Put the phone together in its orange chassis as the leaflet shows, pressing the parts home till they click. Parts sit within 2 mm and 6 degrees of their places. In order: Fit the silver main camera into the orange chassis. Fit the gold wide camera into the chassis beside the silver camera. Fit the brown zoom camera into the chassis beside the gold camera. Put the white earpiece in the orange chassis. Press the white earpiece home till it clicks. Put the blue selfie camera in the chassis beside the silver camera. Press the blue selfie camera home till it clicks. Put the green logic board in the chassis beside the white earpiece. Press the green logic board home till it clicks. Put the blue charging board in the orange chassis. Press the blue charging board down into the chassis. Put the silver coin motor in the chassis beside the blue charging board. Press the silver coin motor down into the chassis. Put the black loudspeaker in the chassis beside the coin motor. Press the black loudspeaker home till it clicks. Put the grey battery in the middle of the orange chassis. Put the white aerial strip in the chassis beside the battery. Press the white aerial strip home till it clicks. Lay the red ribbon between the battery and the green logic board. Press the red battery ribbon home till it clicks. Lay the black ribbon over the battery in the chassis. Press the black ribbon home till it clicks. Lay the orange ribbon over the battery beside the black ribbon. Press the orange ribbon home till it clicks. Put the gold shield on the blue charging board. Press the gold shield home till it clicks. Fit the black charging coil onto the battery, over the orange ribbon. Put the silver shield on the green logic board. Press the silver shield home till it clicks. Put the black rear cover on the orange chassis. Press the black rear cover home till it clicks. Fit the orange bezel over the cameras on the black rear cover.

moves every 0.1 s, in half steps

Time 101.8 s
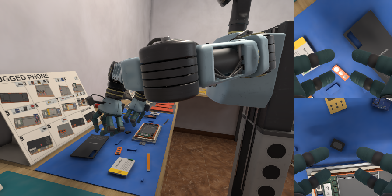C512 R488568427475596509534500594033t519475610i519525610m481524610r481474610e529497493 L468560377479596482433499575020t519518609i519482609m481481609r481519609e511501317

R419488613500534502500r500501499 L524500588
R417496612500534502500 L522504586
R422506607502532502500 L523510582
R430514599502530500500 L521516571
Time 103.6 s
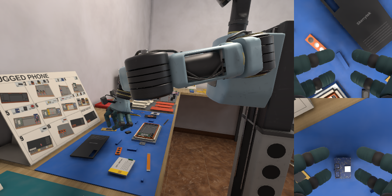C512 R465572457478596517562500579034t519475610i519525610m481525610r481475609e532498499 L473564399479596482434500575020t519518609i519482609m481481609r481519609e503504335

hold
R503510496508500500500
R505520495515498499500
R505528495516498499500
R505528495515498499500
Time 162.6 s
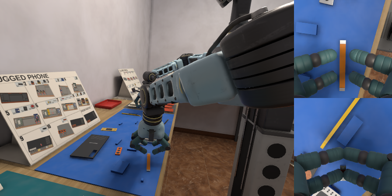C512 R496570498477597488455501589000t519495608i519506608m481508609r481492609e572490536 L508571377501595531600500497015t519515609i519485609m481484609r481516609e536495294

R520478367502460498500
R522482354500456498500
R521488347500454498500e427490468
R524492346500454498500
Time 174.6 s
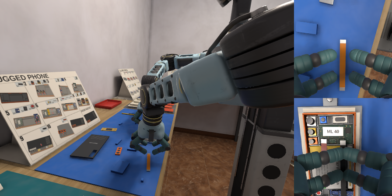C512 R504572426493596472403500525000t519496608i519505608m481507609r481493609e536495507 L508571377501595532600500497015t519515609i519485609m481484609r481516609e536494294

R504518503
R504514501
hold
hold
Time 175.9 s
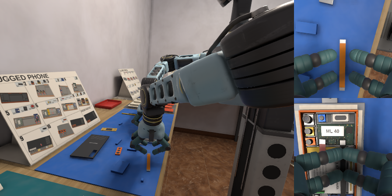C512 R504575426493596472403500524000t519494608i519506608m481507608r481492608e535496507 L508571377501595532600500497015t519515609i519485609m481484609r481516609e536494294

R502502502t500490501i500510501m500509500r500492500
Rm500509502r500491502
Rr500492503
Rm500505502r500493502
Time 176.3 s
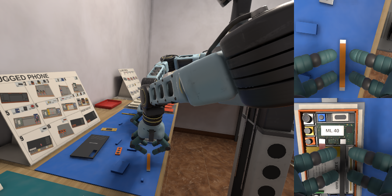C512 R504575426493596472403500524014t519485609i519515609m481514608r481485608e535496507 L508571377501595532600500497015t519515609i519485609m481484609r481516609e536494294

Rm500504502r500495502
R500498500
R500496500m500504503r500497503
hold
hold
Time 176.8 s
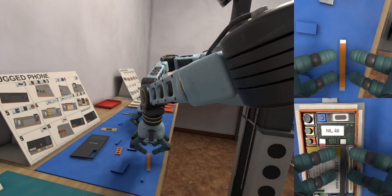C512 R504575426494596472403500524015t519485609i519515609m481514608r481483609e535496507 L508571377501595531600500497015t519515609i519485609m481484609r481516609e536494294

Rm500504503r500499502
hold
Rr500500501
Rm500505502
R500498500t500505500i500495500m500497501r500505500
R500496500m500496500
R500492498t500505500i500495500m500495500r500506499
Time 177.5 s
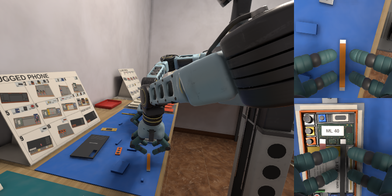C512 R504574426493596472403500524008t519488609i519513609m481513610r481486610e535496507 L508571377501595531600500497015t519515609i519485609m481484609r481516609e536494294

R500492498t500505500i500495500m500495499r500506499
Rt500505500i500495500m500495500r500506499
R502498498t500505500i500495500m500495500r500505500
R502502498i500495500m500495500r500505500
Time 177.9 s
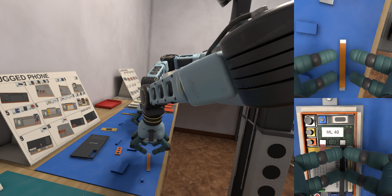C512 R504573426493596472403500524000t519494609i519507609m481508609r481492609e535496507 L508571377501595532600500497015t519515609i519485609m481484609r481516609e536494294

R502512500t500501499i500498498m500498499r500502499
R502518500t500506496i500491493m500492494r500508494
R502516500t500510491i500485486m500486487r500514487
Rt500513488i500481481m500482481r500518483
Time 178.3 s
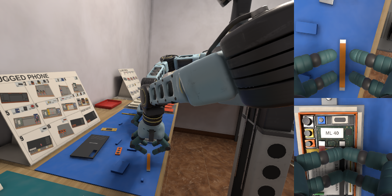C512 R504575425493596472403500524000t519495608i519506609m481505608r481495607e535496506 L508571377501595532600500497015t519515609i519485609m481484609r481516609e536494294

R504510503t500512489i500482482m500483483r500516485
Ri500482483m500483485r500515487
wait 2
R504498503
R501488504498504500500t500511491m500484486r500515488
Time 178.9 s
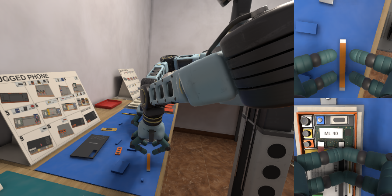C512 R504575425493596473403500524000t519496607i519505608m481505607r481496605e535497506 L508571377501595532600500497015t519515609i519485609m481484609r481516609e536494294

R502476519498516500500t500504495i500490490m500491492r500508494
R505464540500530500500t500490501i500507499m500507500r500492502
R509460571500550500500t500481503i500519502m500519503r500480504
R512460598500568500500i500521503m500520503r500480504
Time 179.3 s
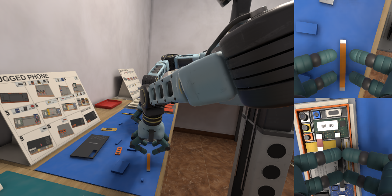C512 R504571430490596473407500536006t519488608i519510608m481510608r481490608e538494510 L508571377501595532600500497015t519515609i519485609m481484609r481516609e536494294

R513466621500580500500t500486502e574474581
R515474635500588498500i500508501r500492501e584476581
R517482644500592498500
R519488646503594496500t500499500
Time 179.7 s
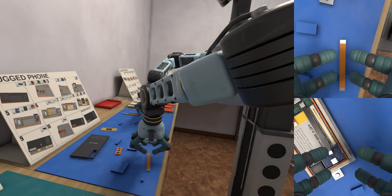C512 R505566449480596480432501573035t519474610i519525610m481525610r481475610e550490524 L508571377501595532600500497015t519515609i519485609m481484609r481516609e536494294

R518494648503596496500
R517498646503594496500
R516506640502590498500
R514512627502582498500
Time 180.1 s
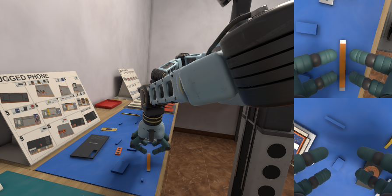C512 R506566471474596492475501597036t519474610i519526610m481526610r481474610e566490533 L508571377501595532600500497015t519515609i519485609m481484609r481516609e536494294

R514520609502572498500
R512524588502558498500
R509518559502538498500
hold
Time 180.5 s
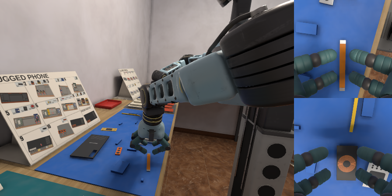C512 R507569486474596501509501600036t519474610i519526610m481526610r481474610e574492536 L508571377501595531600500497015t519515609i519485609m481484609r481516609e536494294

hold
R502502502500504500500
R502500500
hold
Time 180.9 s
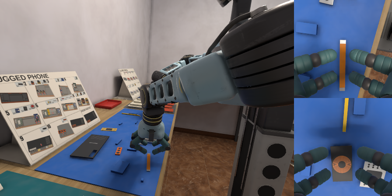C512 R507569488474597503513501599036t519474610i519526610m481526610r481474610e574492536 L508571377501595531600500497015t519515609i519485609m481484609r481516609e536494294

R501498496500498500500t500505499i500496499m500496499r500504499
R499490475500482500500t500511499i500490499m500490499r500510499e486492497
R496482446500464502500i500490499m500490499r500510499e471484492
R493476409500438502500t500506499i500494499m500494499r500506499e450488482
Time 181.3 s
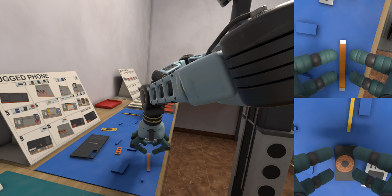C512 R507569486474597501509501600024t519481610i519521610m481521610r481479610e573491536 L508571377501595531600500497015t519515609i519485609m481484609r481516609e536494294

R489478378500418502500t500501499i500499499m500499499r500501499e431488477
R490484353500402502500t500503498i500496497m500496497r500504497e412492463
R489492337499392504500t500501500i500499500m500499500r500501500e396496447
R489500327497388504500t500503499i500496498m500496498r500504498e387498433
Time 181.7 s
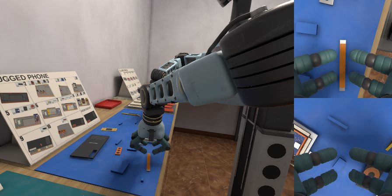C512 R506566464475596489460500591013t519486608i519515608m481515608r481485608e560490531 L508571377501595531600500497015t519515609i519485609m481484609r481516609e536494294

R489508325495388503500t500504497i500493496m500493496r500507496
R489514333495392503500t500500501i500500501m500500501r500500501
R489522347495400503500r500499502
R492530372495414503500
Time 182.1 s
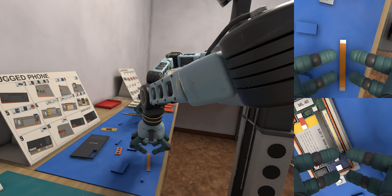C512 R505568439485596476416500554010t519487608i519513607m481513608r481487608e543491517 L508571377501595531600500497015t519515609i519485609m481484609r481516609e536494294

R493532399496430501500
R498526435496454501500t500499500
hold
R501506486498488502500
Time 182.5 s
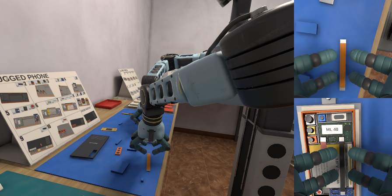C512 R504572427493596472404501527013t519486609i519515609m481515609r481486609e536495508 L508571377501595531600500497015t519515609i519485609m481484609r481516609e536494294

hold
hold
hold
R504502501t500501500i500499500m500499500
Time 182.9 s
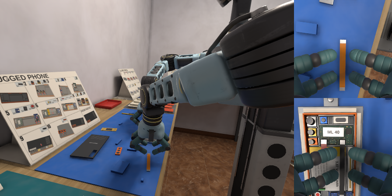C512 R504573426494595471403501524013t519485609i519515609m481515609r481486609e536495507 L508571377501595532600500497015t519515609i519485609m481484609r481516609e536494294

R504506501500502500500t500503498i500496498m500496498r500504498
R504508501t500503500i500498500m500497500r500502500
R504510501t500503498i500495497m500495497r500506497
R502508500t500499501i500501501m500500501r500500501
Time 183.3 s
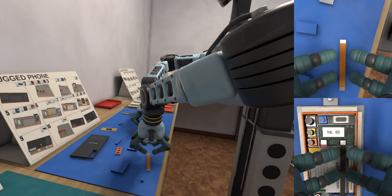C512 R504574426494595471403501524007t519488608i519511607m481511608r481489608e536496507 L508571377501595532600500497015t519515609i519485609m481484609r481516609e536494294

R502508500t500500501i500500501
hold
hold
hold
Rt500505500i500495501m500495501r500504501
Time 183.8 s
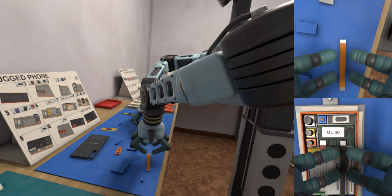C512 R504575426493595471403501524008t519488609i519512609m481512609r481489608e536496507 L508571377501595532600500497015t519515609i519485609m481484609r481516609e536494294

hold
Rt500505500i500495500m500495500r500504501
Rt500505500i500495500m500495500r500505501
R502500500t500501499i500498498m500497498r500502499
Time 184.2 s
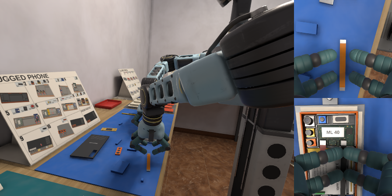C512 R504575426493596471403501524000t519494610i519507610m481508610r481493609e536496507 L508571377501595532600500497015t519515609i519485609m481484609r481516609e536494294

R502498500t500504495i500492493m500491493r500507494
R502498500t500508491i500486486m500485486r500513487
R502496500t500511489i500483482m500482481r500517482
Rt500510491i500484484
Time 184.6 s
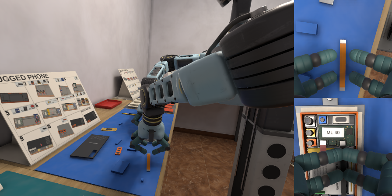C512 R504574426494596471403501524000t519495606i519505607m481507609r481493609e536496507 L508571377501595532600500497015t519515609i519485609m481484609r481516609e536494294

Ri500485485
Rt500509493i500485486r500517483
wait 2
R502500502500502502500
R502500502500504502500
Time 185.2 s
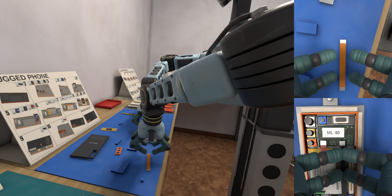C512 R504574425493595471403501525000t519495606i519505607m481507609r481493609e536496507 L508571377501595532600500497015t519515609i519485609m481484609r481516609e536494294

R502502502
hold
hold
hold
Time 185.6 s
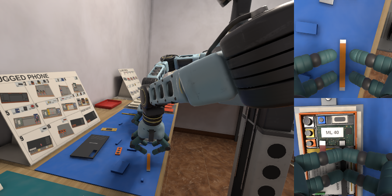C512 R504574426492595471403500526000t519495606i519505607m481507609r481493609e536496507 L508571377501595532600500497015t519515609i519485609m481484609r481516609e536494294

R502502500
hold
Rt500506496i500490491m500486487r500512488
Rt500499500i500499498m500496495r500503496
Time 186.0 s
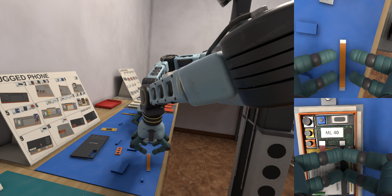C512 R504575426492595471403500526000t519495607i519505607m481507609r481493609e536496507 L508571377501595532600500497015t519515609i519485609m481484609r481516609e536494294

Rt500494502i500506502m500504499r500496500
Rt500493502i500507502m500505500r500495500
Rt500495502m500506501r500494501
Rm500503501r500495502
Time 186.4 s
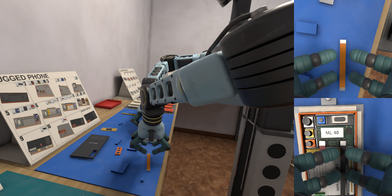C512 R504575426492595471403500526007t519488609i519511609m481511609r481489608e536496507 L508571377501595532600500497015t519515609i519485609m481484609r481516609e536494294

R502500502r500496502
hold
R502498502
R502496502
Rr500498502
R502496500
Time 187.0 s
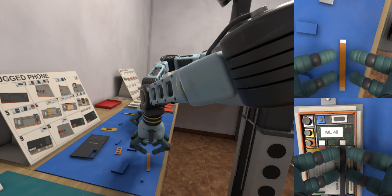C512 R504574426492595471403500526008t519488609i519512609m481512609r481487609e536496507 L508571377501595532600500497015t519515609i519485609m481484609r481516609e536494294

hold
Rr500500501
Rr500501499
Rr500502499
R503498505
R508496520
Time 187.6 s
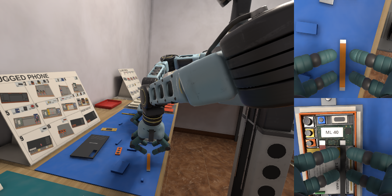C512 R504574426492595471403500526008t519488609i519512609m481512609r481487609e536496507 L508571377501595532600500497015t519515609i519485609m481484609r481516609e536494294

R511494537
R515496548
R515500550
R511504537
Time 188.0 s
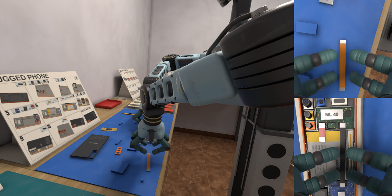C512 R506574433492595471403500526008t519488609i519512609m481512609r481488609e539495512 L508571377501595532600500497015t519515609i519485609m481484609r481516609e536494294

R506506522
Rt500502499i500497498m500497498r500504498
R500502502t500501500i500499500m500499500r500501500
Rt500503499i500496498m500496498r500504498
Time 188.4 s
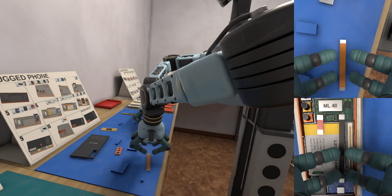C512 R506575434492595471403500526005t519489609i519511608m481511608r481490608e541495514 L508571377501595532600500497015t519515609i519485609m481484609r481516609e536494294

Rt500503498i500495497m500495497r500505497
Rt500502498i500497498m500497498r500503498
R504498501t500499500i500501500m500501500r500499500
R504496499t500497502i500504503m500504503r500495503
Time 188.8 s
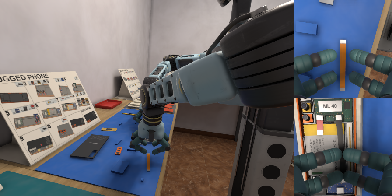C512 R506574434492595471403500526001t519491607i519508606m481508607r481492607e541495514 L508571377501595531600500497015t519515609i519485609m481484609r481516609e536494294

R503492496t500497502i500505503r500496502
Rm500503502
R502494498i500502501
hold
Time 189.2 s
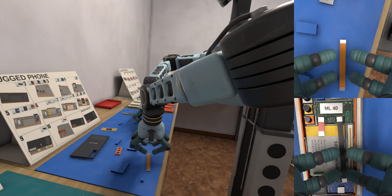C512 R506574434492595471403500526008t519488609i519512609m481512609r481489609e540495514 L508571377501595531600500497015t519515609i519485609m481484609r481516609e536494294

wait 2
R502502502
R502506502m500499500
Rt500502499i500497498m500497498r500503498
Rt500500501i500499500m500499500r500500501
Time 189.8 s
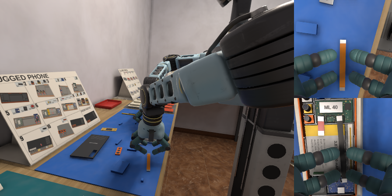C512 R506574434492595471403500526007t519489609i519512609m481511609r481489609e541495514 L508571377501595531600500497015t519515609i519485609m481484609r481516609e536494294

R502502500t500502499i500497498m500497498r500503498
Rt500502498i500496498m500496498r500504498
Rt500502499i500498499m500498499r500502499
R502498500t500499500i500501500m500501500r500499500
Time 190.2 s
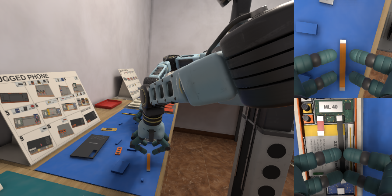C512 R506575434492595471403500526001t519491607i519508607m481508607r481492607e540495514 L508571377501595531600500497015t519515609i519485609m481484609r481516609e536494294

R502494498t500497502i500504502m500504502r500496502
R502490492
R496490477
R493492464e475496469
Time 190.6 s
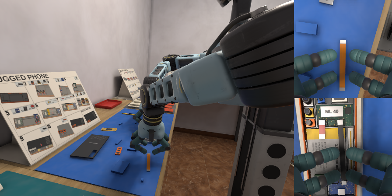C512 R506573432492595471403500526008t519488609i519512609m481511609r481489609e540495513 L508571377501595531600500497015t519515609i519485609m481484609r481516609e536494294

R492496458e472496464
R491498460
R495498473
hold
